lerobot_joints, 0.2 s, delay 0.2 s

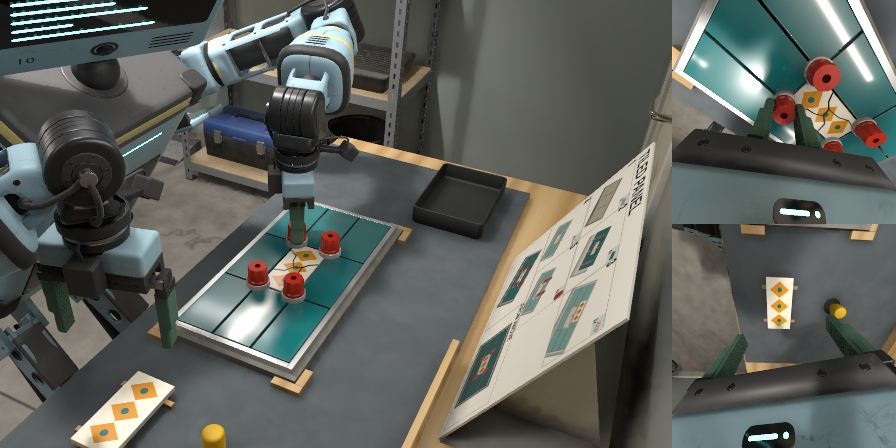R joints 147 62 -86 110 111 -110 126, 441 -325 167, 1 0 -100, 96 27 1, 110. L joints 149 25 -105 109 -68 80 111, 448 73 62, 0 0 -100, 53 -85 0, 28. Torso joints 326. Base. Camera 873 -708 666, -34 76 -55, 90 44 4
{"right_j1.pos": 147.4, "right_j2.pos": 62.0, "right_j3.pos": -85.7, "right_j4.pos": 109.6, "right_j5.pos": 110.7, "right_j6.pos": -109.9, "right_j7.pos": 125.9, "right_grip.pos": 100, "left_j1.pos": 149.3, "left_j2.pos": 24.8, "left_j3.pos": -105.1, "left_j4.pos": 108.9, "left_j5.pos": -67.9, "left_j6.pos": 79.8, "left_j7.pos": 110.9, "left_grip.pos": 25, "t1.pos": 326.5, "forward.pos": 0.0, "left.pos": 0.0, "turn_left.pos": 0.0}

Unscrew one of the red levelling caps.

{"right_j1.pos": 147.5, "right_j2.pos": 61.9, "right_j3.pos": -85.7, "right_j4.pos": 109.5, "right_j5.pos": 110.7, "right_j6.pos": -110.0, "right_j7.pos": 125.9, "right_grip.pos": 100, "left_j1.pos": 154.8, "left_j2.pos": 23.0, "left_j3.pos": -111.5, "left_j4.pos": 108.6, "left_j5.pos": -63.5, "left_j6.pos": 74.7, "left_j7.pos": 156.3, "left_grip.pos": 39, "t1.pos": 325.9, "forward.pos": 0.0, "left.pos": 0.0, "turn_left.pos": 0.0}
